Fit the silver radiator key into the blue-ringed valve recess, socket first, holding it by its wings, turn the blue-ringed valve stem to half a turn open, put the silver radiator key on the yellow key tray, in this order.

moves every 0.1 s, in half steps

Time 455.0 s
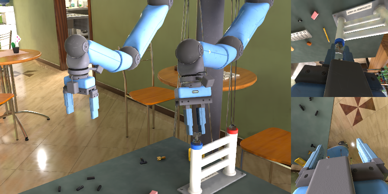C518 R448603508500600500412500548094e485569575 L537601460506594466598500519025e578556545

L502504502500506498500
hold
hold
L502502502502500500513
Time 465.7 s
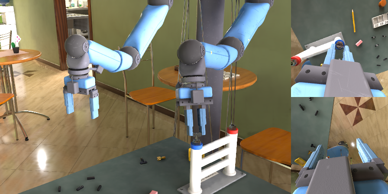C518 R448603508500600500412500548094e485569575 L537601459504594466401500487025e579556545

L502480500
L500466502
L501458506
L502468524499494506500
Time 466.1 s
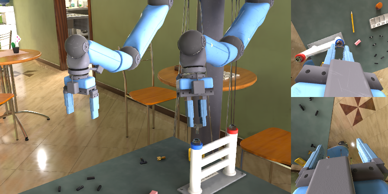C518 R448603508500600500412500548094e485569575 L538594460504594466401500487025e579556545

L503486546500486514500
L507498572504478524500
L512500591505470530500
L513508601507464533500
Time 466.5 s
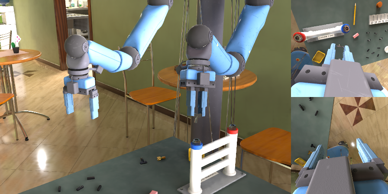C518 R448604508500600500412500548094e485569575 L539593477492594467407480468025e584572554

L511516601511462535500
L510528596517460534500
L509540588521458533500
L508552578527458532500
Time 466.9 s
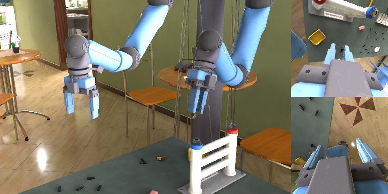C518 R448603508500600500412500548094e485569575 L541598495478594472426466442025e592587566

L506560568531458532500
L506570556534456527500
L505580546538458523500
L503586534539460518500
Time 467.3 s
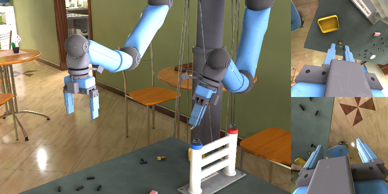C518 R448603508500600500412500548094e485569575 L543616509464593489461475411025e601596576

L503586522539462516500
L502576512534468511500
L501562506527474506500
L500542502519482503500
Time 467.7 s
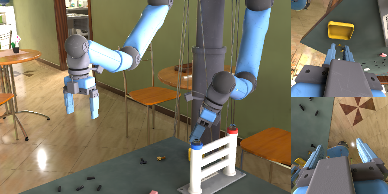C518 R448603508500600500412500548094e485569575 L543632511459591503484496401025e605598578

L500526502512490502500
L500512500
hold
hold
hold
